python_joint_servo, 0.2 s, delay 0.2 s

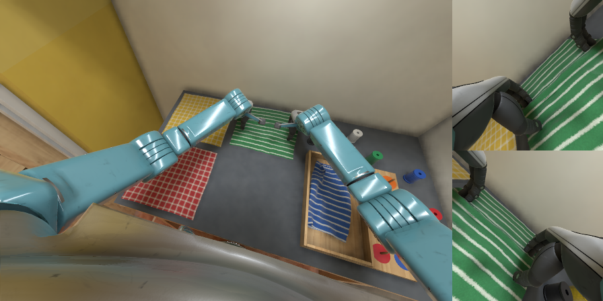R joints 49 9 -47 62 10 -59 42, 625 -105 796, 3 0 -100, 100 -1 3, 45, tips 15 16 124, 21 76 125, 4 77 125. L joints 48 3 -43 58 6 -58 39, 627 81 796, 2 0 -100, -100 0 -2, 40, tips 15 -18 125, 21 -74 126, 4 -73 125. Torso joints 325. Base. Camera 128 19 1366, 51 15 -85, 27 -96 0
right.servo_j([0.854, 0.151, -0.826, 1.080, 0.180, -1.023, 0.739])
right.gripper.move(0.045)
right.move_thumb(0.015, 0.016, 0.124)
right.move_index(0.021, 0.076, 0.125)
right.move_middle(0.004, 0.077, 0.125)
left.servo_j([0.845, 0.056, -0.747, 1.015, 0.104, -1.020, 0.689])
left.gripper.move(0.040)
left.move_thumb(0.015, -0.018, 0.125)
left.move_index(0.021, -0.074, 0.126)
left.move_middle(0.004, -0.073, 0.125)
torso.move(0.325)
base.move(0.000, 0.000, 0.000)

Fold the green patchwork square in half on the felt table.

right.servo_j([0.853, 0.151, -0.827, 1.077, 0.176, -1.018, 0.741])
right.gripper.move(0.038)
right.move_thumb(0.015, 0.020, 0.125)
right.move_index(0.021, 0.074, 0.126)
right.move_middle(0.004, 0.074, 0.126)
left.servo_j([0.843, 0.056, -0.748, 1.013, 0.102, -1.017, 0.691])
left.gripper.move(0.015)
left.move_thumb(0.016, -0.030, 0.122)
left.move_index(0.021, -0.065, 0.124)
left.move_middle(0.004, -0.069, 0.124)
